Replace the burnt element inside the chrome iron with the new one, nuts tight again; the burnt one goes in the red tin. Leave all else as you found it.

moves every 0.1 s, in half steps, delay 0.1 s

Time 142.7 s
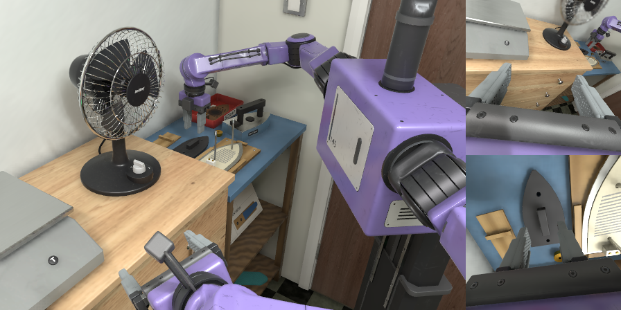C531 R476676576500600500585500448043e558605584 L479614364453536581580478556094e588596318

R500522500500500500492
R500542500
R500558498
R498562500
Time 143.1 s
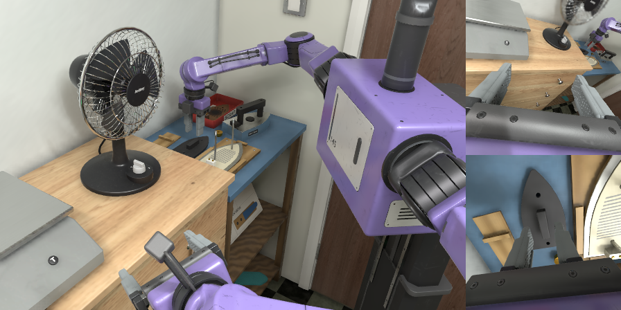C531 R476679576500600500585500448035e557604584 L479614364453536581580478556094e588596318

R500558500
R498546500
R500536500e476476492
R500522500e482482493
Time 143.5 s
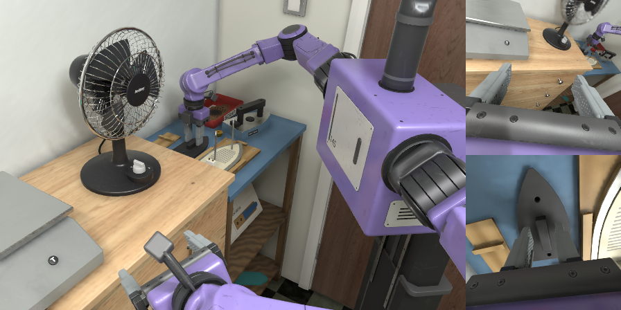C531 R475688576501600500585500448035e552599583 L478614365453536581580478556094e588596318

Re491490498
hold
hold
hold
R500500500500500500465
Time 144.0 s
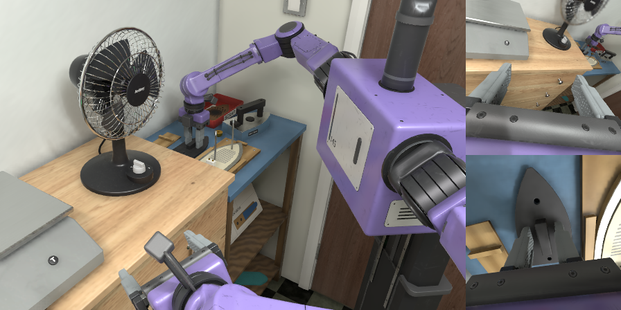C531 R476690576500600500585500448035e550596582 L479614364453536581580478556094e588596318

hold
hold
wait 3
R500486500
R500470500
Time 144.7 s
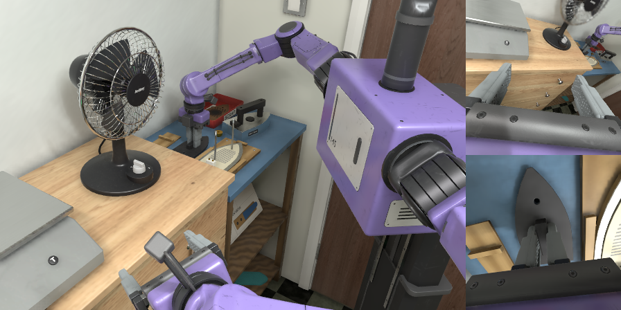C531 R476690576500600500585500448016e550596582 L479614364453536581580478556094e588596318

R502436498
R505402493
R514376485
R523366481
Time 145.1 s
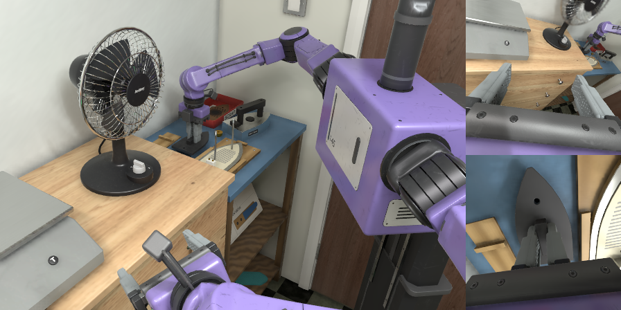C531 R476684576501600500585499448016e555602584 L478614365454536581580478556094e588596318

R536370475
R545382471
R558400463
R569416455
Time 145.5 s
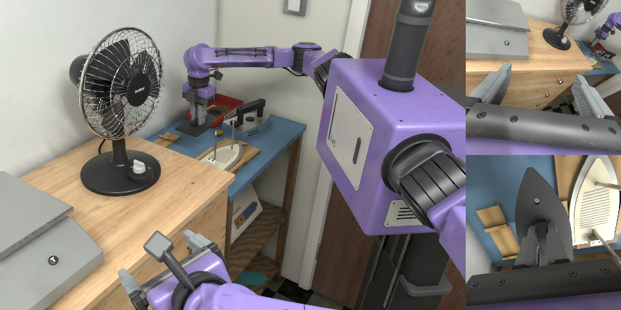C531 R480665572501600500585499448016e563612584 L478614365454536581580478556094e588596318

R583430444
R594444436
R590464438
R578484447
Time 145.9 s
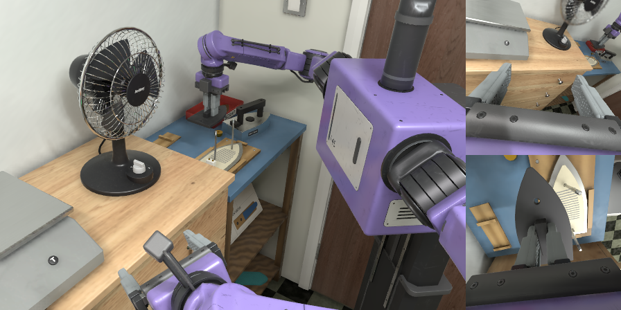C531 R492654564500600500585500448016e572617583 L478614365454536581580478556094e588596318

R554504461e539526489
R530512476
R514512487
hold
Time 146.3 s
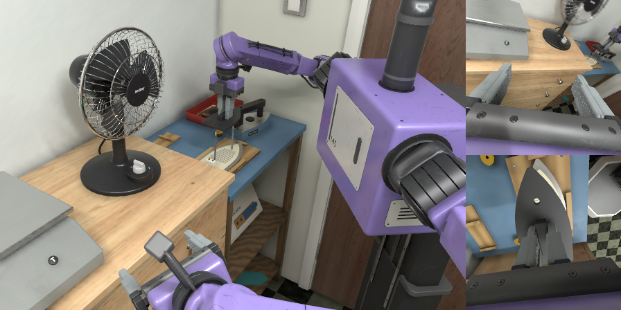C531 R501653558500600500585500448016e579621581 L479614365454536581580478556094e588596318

hold
hold
hold
hold
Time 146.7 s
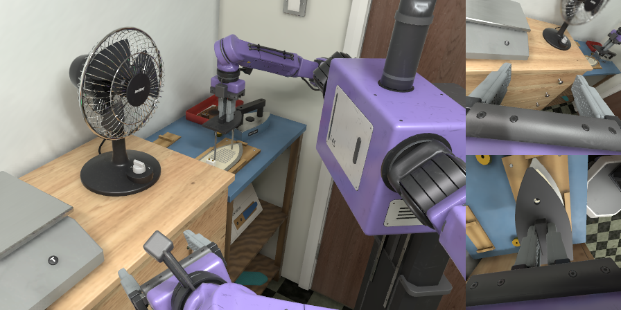C531 R502655557500600500585500448016e579622581 L478614365454536581580478556094e588596318

R502500498
R502506498
R502514498
R502516500
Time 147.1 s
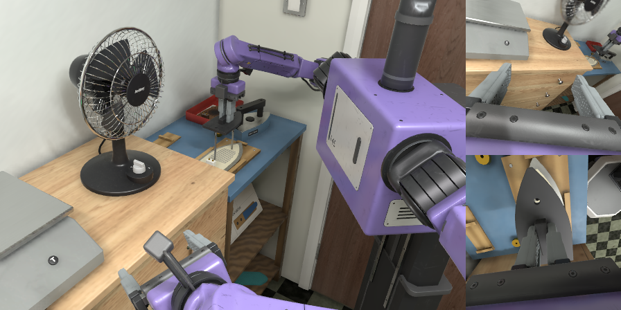C531 R502656557500600500585500448016e579622581 L478614365454536581580478556094e588596318

R502518500
R502518500
R500518498
R500516498
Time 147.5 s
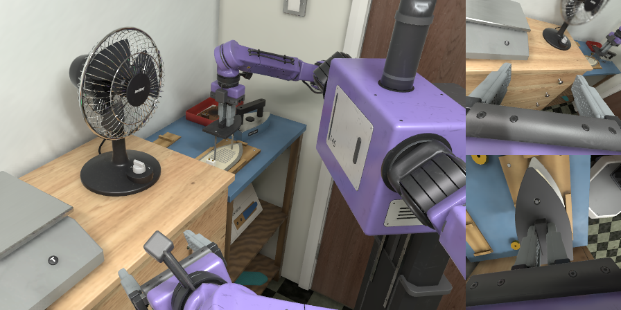C531 R502659557500600500585500448016e580624580 L478614365454536581580478556094e588596318

hold
R502502498
hold
hold
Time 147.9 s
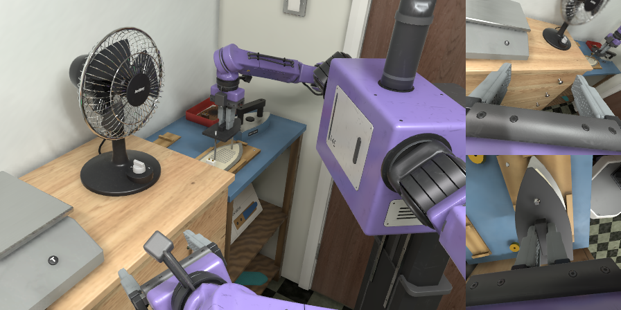C531 R502661557500600500585500448016e581625579 L478614365454536581580478556094e588596318

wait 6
R502506500
R502518500
R502538498e508528488
R502552498
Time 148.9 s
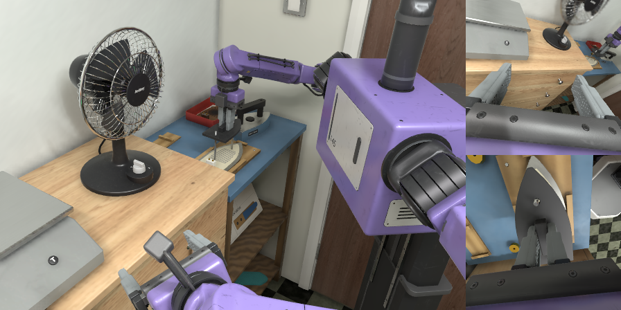C531 R502663557500600500585500448016e581625579 L478614365454536581580478556094e588596318

R502562498
R502566498
R502566500e512538477
R502562500
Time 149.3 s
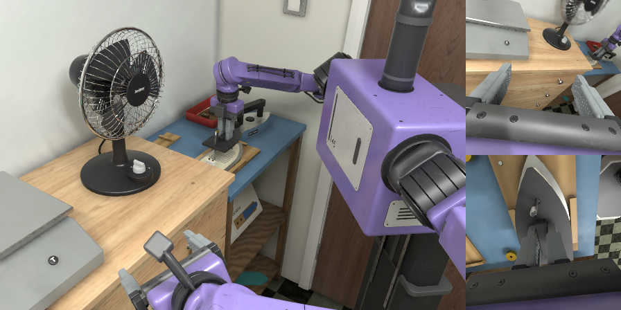C531 R502672557500600500585500448016e582631577 L478614365454536581580478556094e588596318

R502552500
R502540498
R502526498
R500516498
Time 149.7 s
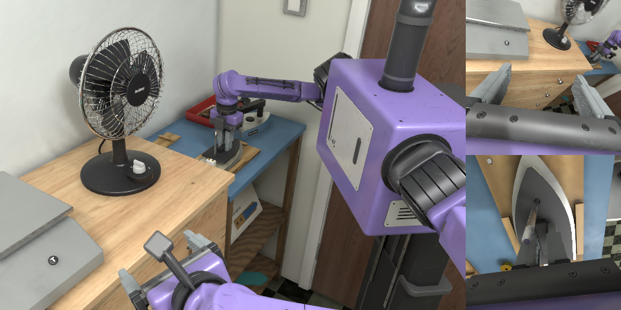C531 R502682557501600500585500448016e584636574 L478614365453536581580478556094e588596318

hold
R500506500500500500519
hold
hold
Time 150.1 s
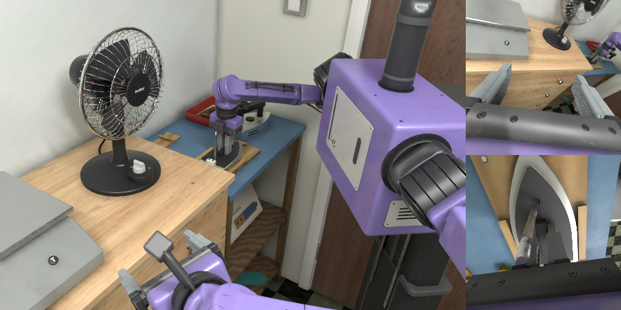C531 R502684557500600500585500448024e584636573 L478614365454536581580478556094e588596318

R502502500
hold
hold
hold
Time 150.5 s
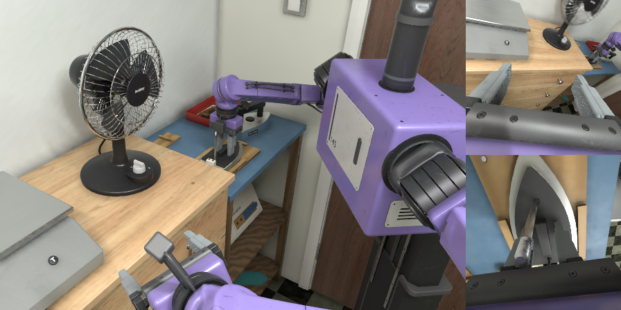C531 R502684557500600500585500448035e584636573 L479614364453536581580478556094e588596318

hold
R500488500
R500476500e499494504
R500452500e496482511
R500430500e491472518
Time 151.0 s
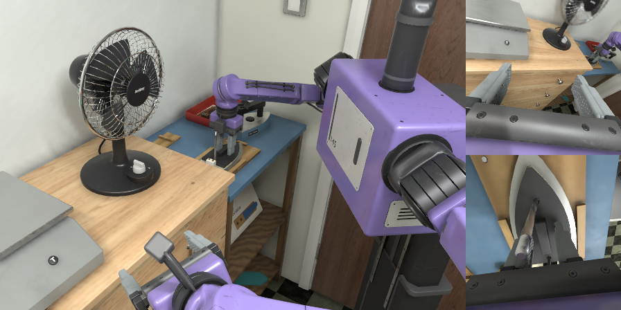C531 R502683557500600500585500448035e584636573 L479614364453536581580478556094e588596318

R500410500e489458527
R500402500e485450529
R500400500e483446530
R500404500e483448528
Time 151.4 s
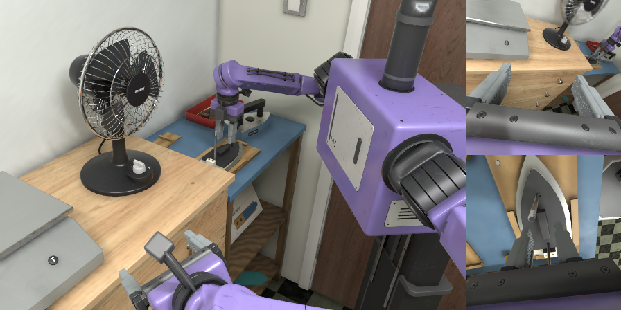C531 R502671557500600500585500448035e583631576 L479614364453536581580478556094e588596318

R500422500
R500442498
R500466498
R500482498
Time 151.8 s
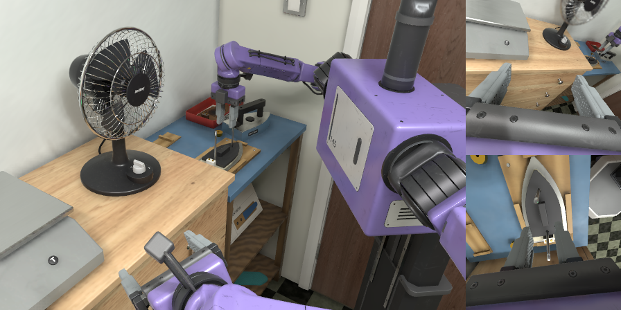C531 R502658557500600500585500448035e580624580 L479614364454536581580478556094e588596318

hold
hold
hold
hold
hold
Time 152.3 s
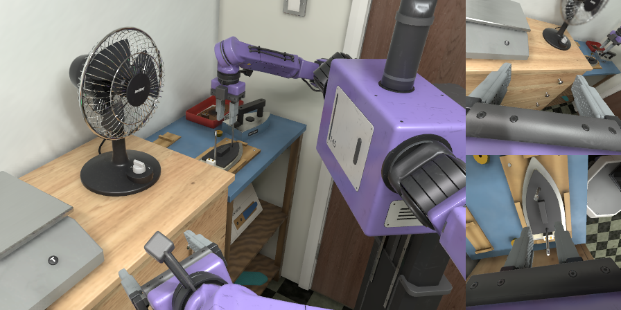C531 R502656557500600500585500448035e580622581 L479614364453536581580478556094e588596318

R500500502
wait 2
R505500515500502500500
R510498531502504500500
R522494563504508497500
R533490591505512495505
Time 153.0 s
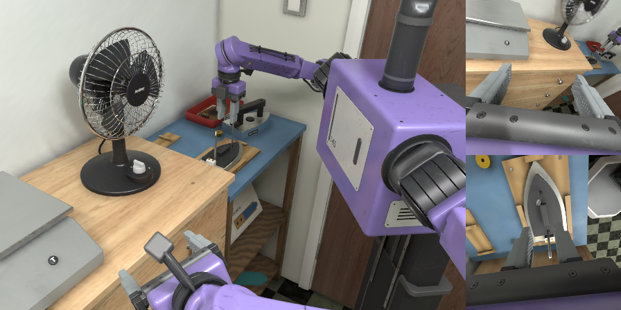C531 R503656559501600501585500447035e580623580 L478614364453536581580478556094e588596318

R544486616507514493500
R549486631509518492510
R552484639511518492500e542478496
R553486643511520492508e536472499
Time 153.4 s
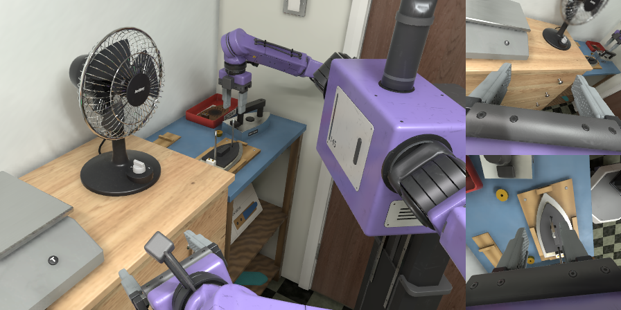C531 R509654577504600503580499440049e587623579 L479614364454536581580478556094e588596318

R554488645511518492500e531470500
R553492643511518492505e523472502
R550500637511518492500e514486499
R546508626511516494500e506502497
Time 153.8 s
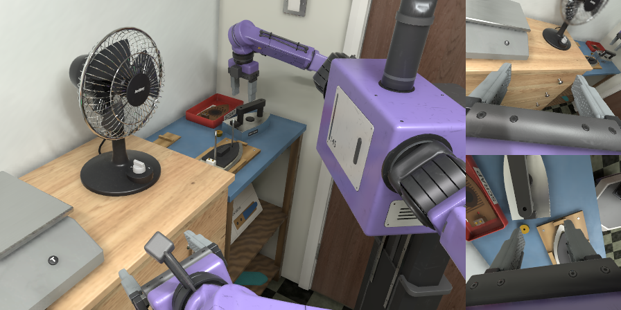C531 R517652599509599508574499433062e592619579 L479614364453536581580478556094e588596318

R534518595509514494500e499514496
R524524563507510497500
R512522532
hold
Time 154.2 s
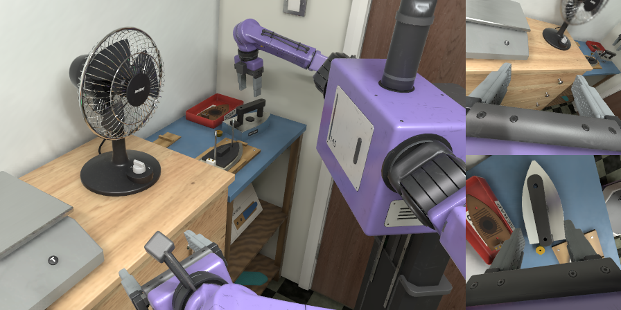C531 R523655613512599511569500428062e592620578 L479614365453536581580478556094e588596318

hold
hold
hold
R502512502500500500497
R505528505500500500494
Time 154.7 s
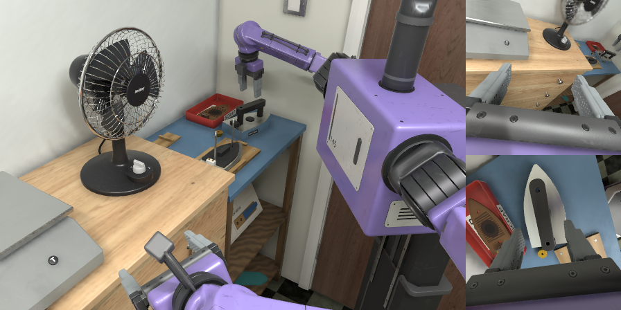C531 R523656614512599512568500427062e592621578 L479614364453536581580478556094e588596318

R508554509
R510576510
R510582510e504548477
R510578510e502546477
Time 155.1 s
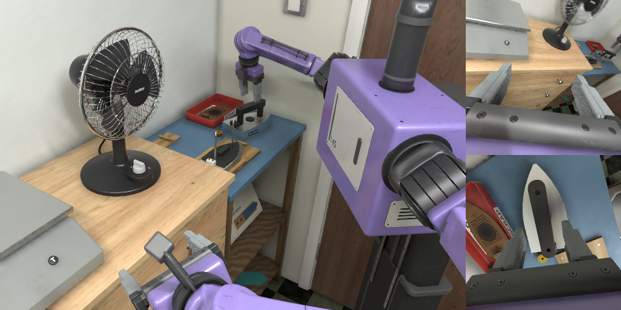C531 R524662615512599512568500427056e593624577 L479614364453536581580478556094e588596318

R507562507e501538482
R507546505e501526486
R505528503e500516492
hold
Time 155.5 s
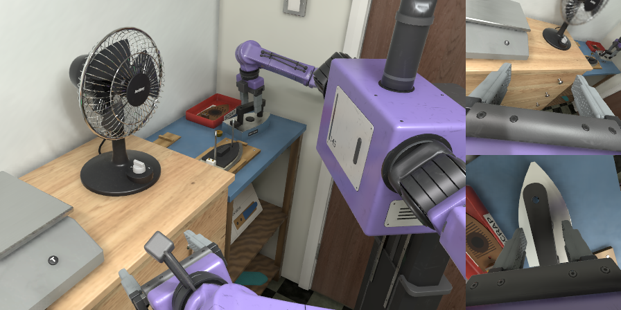C531 R525673616513599512568500427056e593631574 L479614365454536581580478556094e588596318

hold
hold
hold
R500500498500500500460
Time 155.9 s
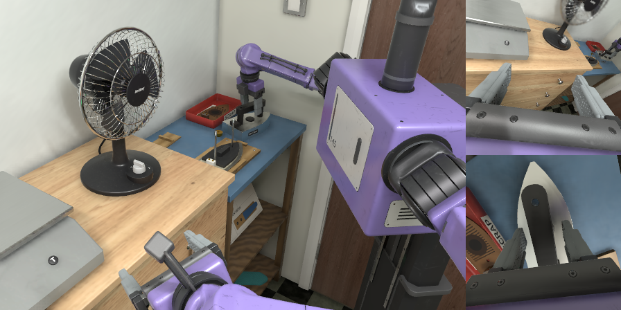C531 R525675617512599512568500427056e593632573 L479614365453536581580478556094e588596318

R500500498500500500460
R500500500500500500460
R500500500500500500490
R500500500500500500490
R500500500500500500490
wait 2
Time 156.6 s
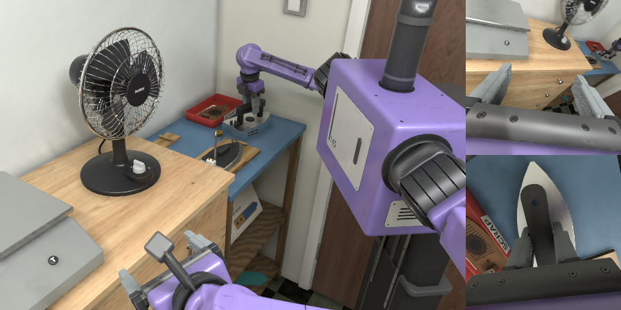C531 R526675617512599512568501427032e593632573 L479614364453536581580478556094e588596318

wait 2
R500486500
R500466500
R497430496500496500500e501468516
R496398491500492500500e502452522
R491374475500488500500e501438526
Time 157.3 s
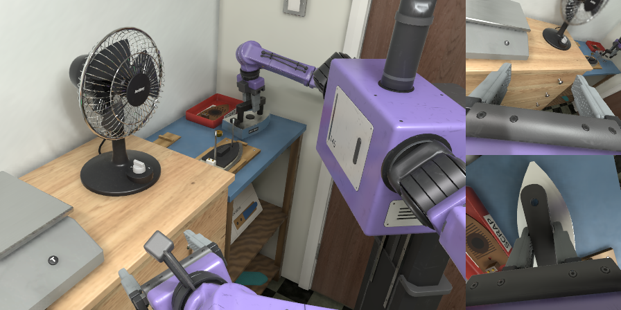C531 R525671617512599512569500427032e594630574 L478614365454536581580478556094e588596318

R486364460500488500500e502412532
R477368441500486500500e504404530
R469382422500486500500e497404527
R459402402500486498500
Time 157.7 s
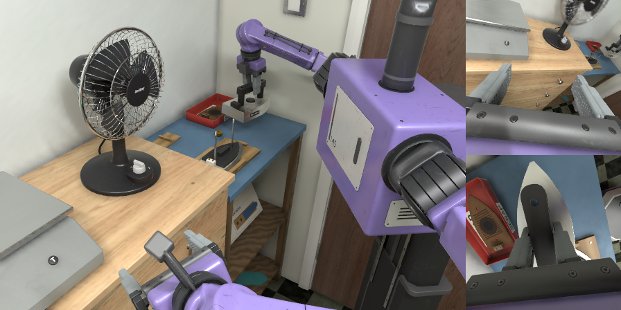C531 R524652612511599513573501431032e595618578 L479614365454536581580478556094e588596318

R454422386500486498500
R450442373500486498500
R448458365498486500500
R447470359498486500500
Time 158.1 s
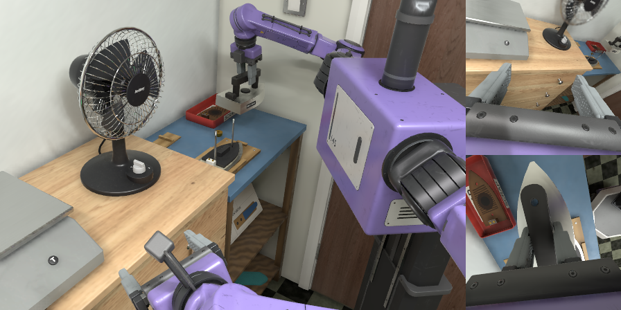C531 R517638596511598514578501437032e592606582 L479614365453536581580478556094e588596318

R445480356498486500500
R445490356500486500500
R447498359500486500500
R455510380498488500500
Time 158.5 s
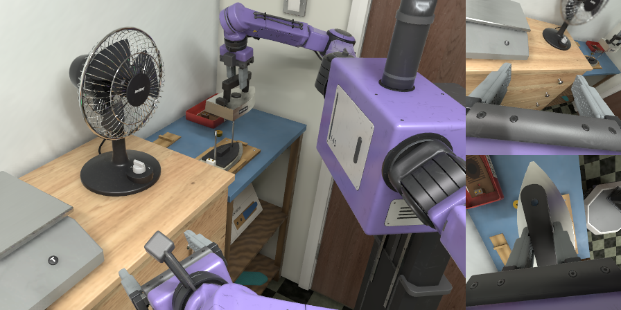C531 R509634575509598515582501443032e583600584 L479614365453536581580478556094e588596318

R464524405498492500500
R479546441498494500500
R490564467
R495566487
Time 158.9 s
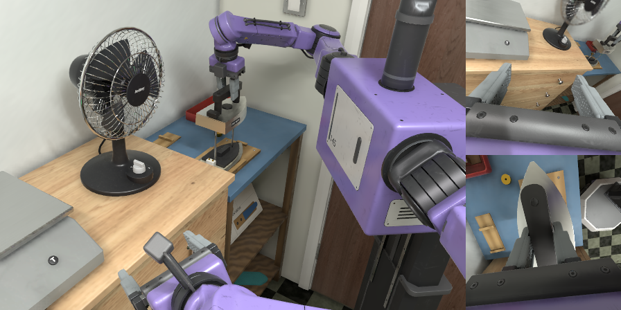C531 R502638559509598515585500448032e573598585 L478614364453536581580478556094e588596318

R499558496
R500538500
hold
hold
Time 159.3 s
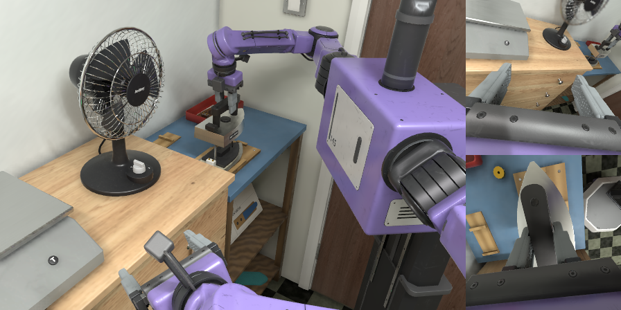C531 R502647557509599515586500448032e573599585 L478614365453536581580478556094e588596318

hold
hold
R500504498
R500510498
R502516498
